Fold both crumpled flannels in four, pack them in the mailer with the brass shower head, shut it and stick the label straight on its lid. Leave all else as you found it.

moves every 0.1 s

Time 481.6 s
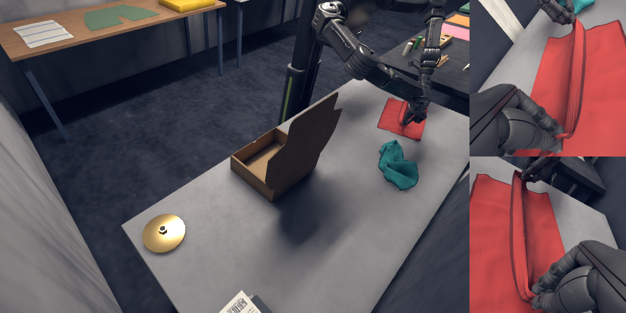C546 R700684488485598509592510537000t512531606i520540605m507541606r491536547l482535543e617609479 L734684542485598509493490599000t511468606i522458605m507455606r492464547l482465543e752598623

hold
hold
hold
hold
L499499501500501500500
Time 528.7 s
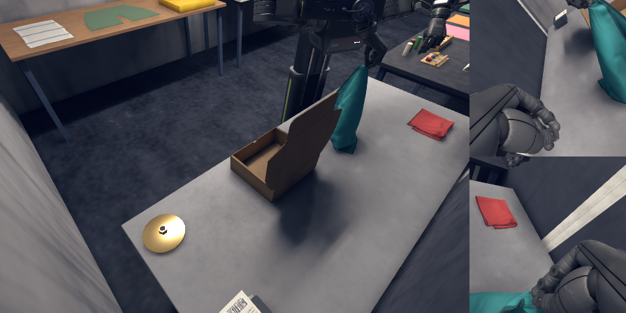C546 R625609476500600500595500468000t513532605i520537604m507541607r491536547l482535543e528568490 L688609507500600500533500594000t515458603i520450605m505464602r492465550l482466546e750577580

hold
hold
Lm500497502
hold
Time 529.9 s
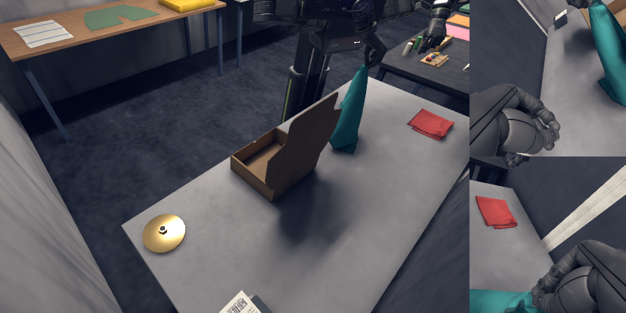C546 R625609476500600500595500468000t513532605i520537604m507541607r491536547l482535543e528568490 L688609507500600500533500594000t515458603i520450605m505464603r492465550l482466546e750577580

hold
hold
hold
hold
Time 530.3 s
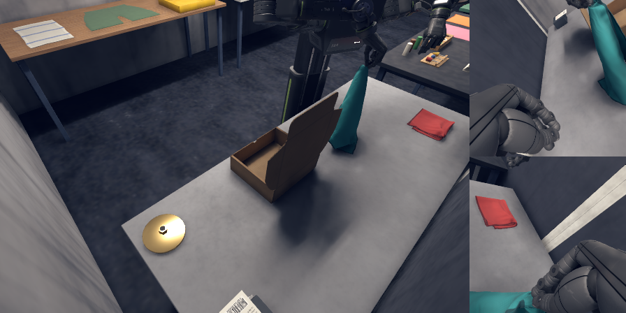C546 R625609476500600500595500468000t513532605i520537604m507541607r491536547l482535543e528568490 L688609507500600500533500594000t515458603i520450605m505464603r492465550l482466546e750577580

hold
hold
hold
hold
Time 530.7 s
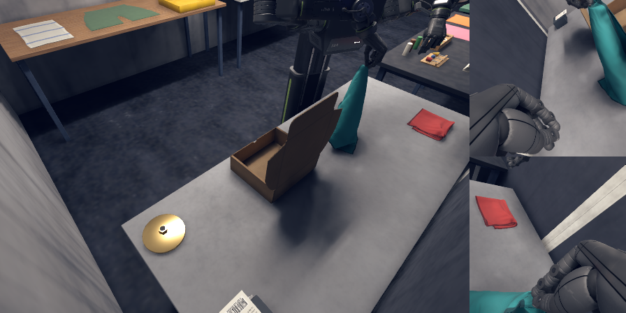C546 R625609476500600500595500468000t513532605i520537604m507541607r491536547l482535543e528568490 L688609507500600500533500594000t515458603i520450605m505464603r492465550l482466546e750577580

hold
hold
hold
hold
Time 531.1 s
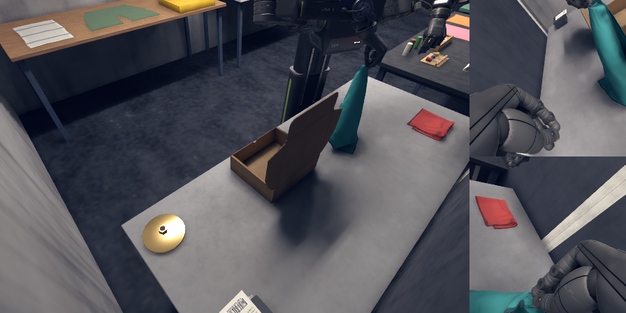C546 R625609476500600500595500468000t513532605i520537604m507541607r491536547l482535543e528568490 L688609507500600500533500594000t515458603i520450605m505464603r492465550l482466546e750577580

hold
hold
hold
hold
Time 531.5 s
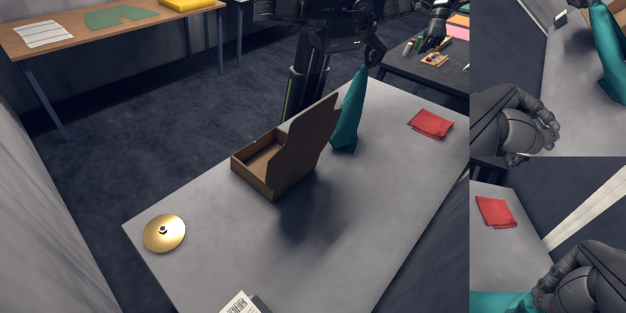C546 R625609476500600500595500468000t513532605i520537604m507541607r491536547l482535543e528568490 L688609507500600500533500594000t515458603i520450605m505464603r492465550l482466546e750577580

hold
R507485504 L513509499500504500500t498502500r500500501
R514470506 L526518496500507500500t498505501i500503500m500493502r500500502l500500501
R522459508 L537524495500510500500t498513502i500498500m501486503r500501504l500501503
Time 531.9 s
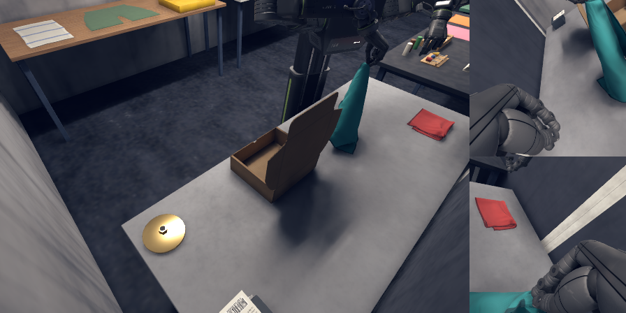C546 R625607477500600500595500467000t513532605i520537604m507541607r491536547l482535543e530566490 L690610507500600500535500594000t515458603i520450605m505464603r492466551l482466546e751579582

R526458510 L541526495500511500500t498510502i500503500m501490503r500501504l500501503
R530463511e528471496 L538524496500510500500t498513501i500497500m500488502
R532469512 L534522496500509500500t499504500i499500500m500497500l500500501
R535476513 L528519496500508500500t500507500i500494500m500493500l500500501
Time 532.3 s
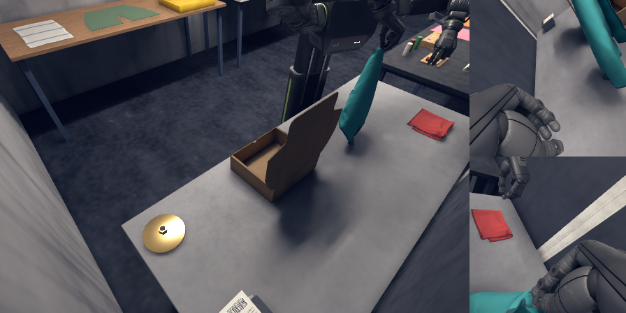C546 R636594480499600500595501468000t513532605i520537604m507541607r491536547l482535543e539558489 L704619505500600500546500589009t513471604i520450606m505450605r492467555l482467549e751587589

R538482514 L525516496500507499500t500502500i500498500m500498500
R541486514 L523515497500507499500t500507500i500493500m500493500
R543488515 L521514497500506499500t500502500i500498500m500498500
R543489515e543481498 L521514498499506500500t500507500i500494500m500493500
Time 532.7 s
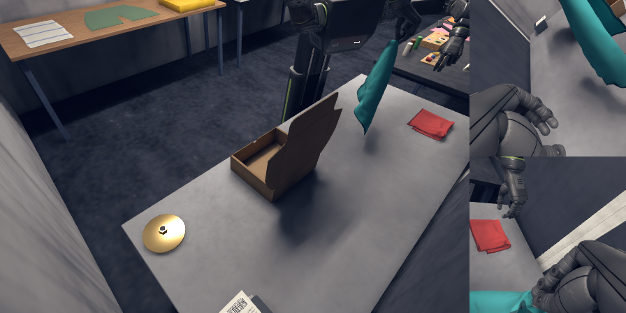C546 R648588484499600500595501468000t513532605i520537604m507541607r491536547l482535543e552551487 L712625503500600501553500585020t513477604i520444606m505444605r492467555l482467550e751589591

R543490515e543481501 L520513498499506500500t500502500i500498500m500498500
R542490515 L520513498499506500500t500507500i500493500m500493500
R540490515 L519512498500506500500t500506500
R529493511 L513508498
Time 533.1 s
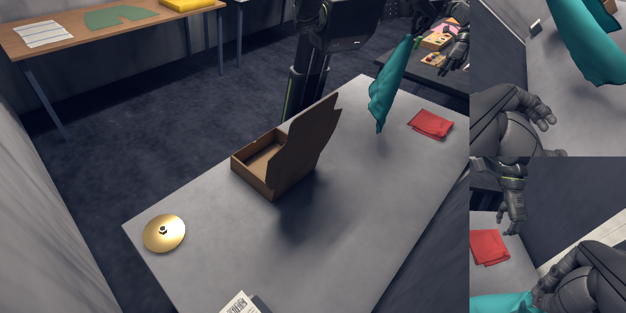C546 R663585489499600500595501467000t513532605i520537604m507541607r491536547l482535543e566545487 L719629502500600500559500581032t513483604i520438606m505438605r492467555l482467550e751591592

hold
R504498502 L501501500
hold
hold
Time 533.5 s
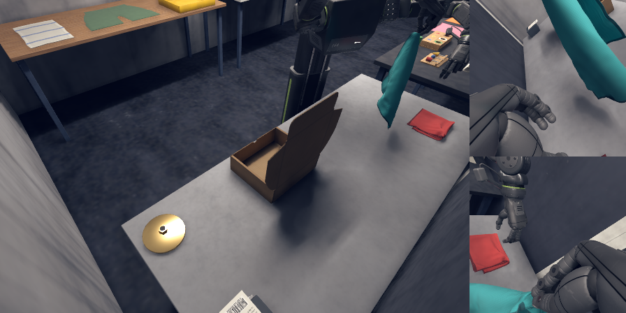C546 R667584490499600500595501467000t513532605i520537604m507541607r491536547l482535543e570544487 L721631502500600500560500580036t513485604i520437606m505437605r492467555l482467550e751591592

R498499501500500499500
hold
R499500501
hold
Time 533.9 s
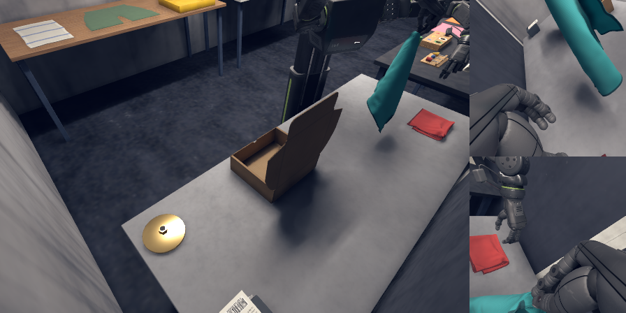C546 R667584490500600500595500467000t513532605i520537604m507541607r491536547l482535543e570544487 L721631502500600500560500580036t513485604i520437606m505436605r492467555l482467550e751591592

hold
hold
R497499500 L498499500
L498499499
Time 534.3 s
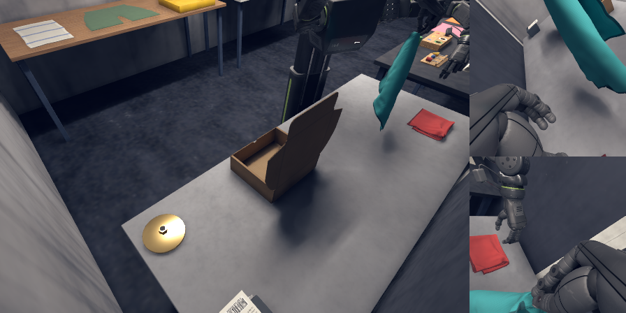C546 R667584490500600500595500467000t513532605i520537604m507541607r491536547l482535543e570544487 L721631502500600500560500580036t513485604i520437606m505436605r492467555l482467550e751591592

hold
L498499500
hold
hold
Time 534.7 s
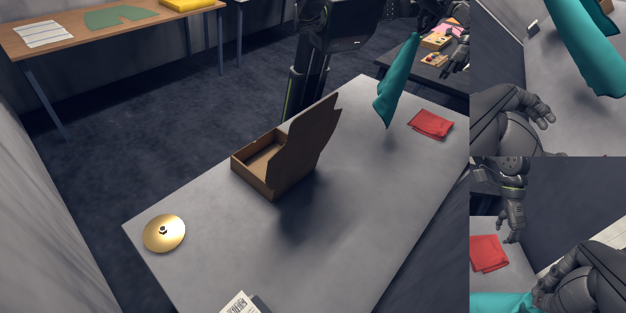C546 R667584490500600500595500468000t513532605i520537604m507541607r491536547l482535543e569544487 L720631501500600500560500580036t513485604i520437606m505436605r492467555l482467550e751590591

hold
hold
hold
hold
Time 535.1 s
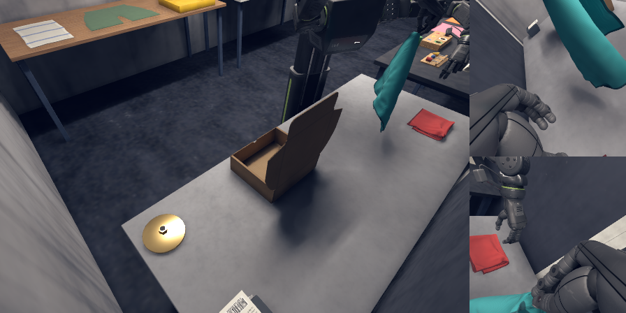C546 R667584490500600500595500467000t513532605i520537604m507541607r491536547l482535543e569544487 L720630502500600500560500580036t513485604i520437606m505436605r492467555l482467550e751590591

hold
hold
hold
hold
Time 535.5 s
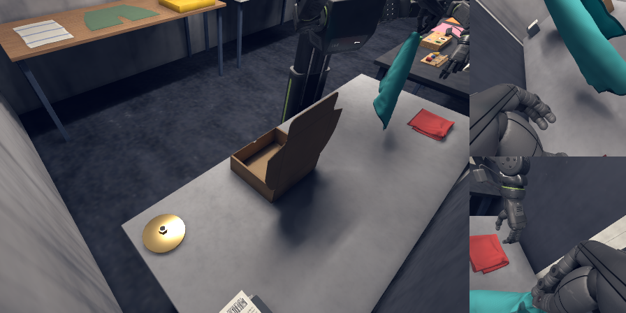C546 R667584490500600500595500467000t513532605i520537604m507541607r491536547l482535543e569544487 L720630502500600500560500580036t513485604i520437606m505436605r492467555l482467550e751590591

hold
hold
hold
R486516499 L495506489
